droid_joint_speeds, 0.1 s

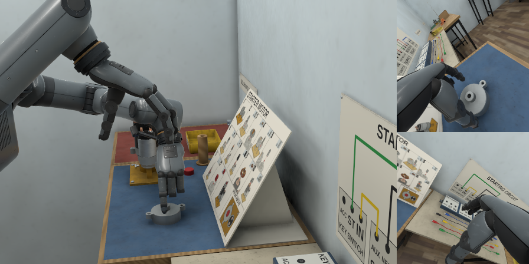R joints 57 79 -17 111 -101 96 -141, 502 -220 1186, 0 0 -100, 100 0 0, 96, tips 17 -13 122, 29 106 124, 6 107 125, -18 107 121. L joints 37 62 -41 120 87 -63 -26, 497 108 905, 0 0 -100, -18 98 0, 57, tips 17 4 124, 28 -96 125, 6 -44 75, -13 -40 67. Torso joints 636. Base. Camera 675 -1080 1461, -7 95 -31, 100 6 -5

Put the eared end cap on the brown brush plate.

[-0.01, 0.01, 0.01, 0.00, 0.00, 0.00, 0.00, 0.00, 0.000, 0.000, 0.000, 0.000, 0.000, 0.000, 0.000, 0.000, 0.000, 0.000, 0.000, 0.000, -0.08, -0.08, -0.11, -0.07, -0.13, 0.10, -0.06, 0.40, 0.000, 0.000, 0.000, 0.000, 0.000, 0.000, 0.000, 0.000, 0.000, 0.000, 0.000, 0.000, 0.000, 0.000, 0.000, 0.00]
